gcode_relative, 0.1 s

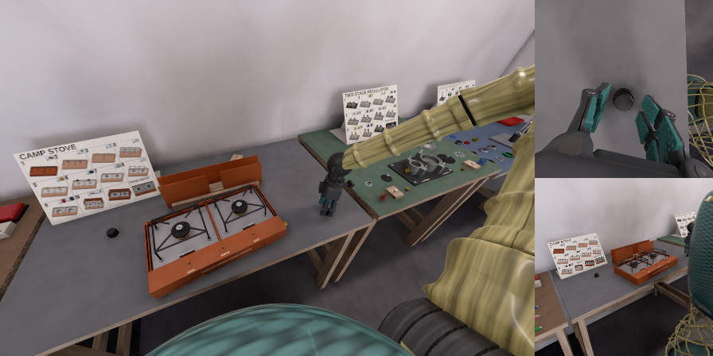R 555 -427 39, 0 0 -100, -90 44 0, 54. Base. Head -18 43. Camera 129 -27 692, 70 -23 -68, -31 -95 0

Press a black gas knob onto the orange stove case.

G91 G1 X0.1 Y-0.2 Z-4.6
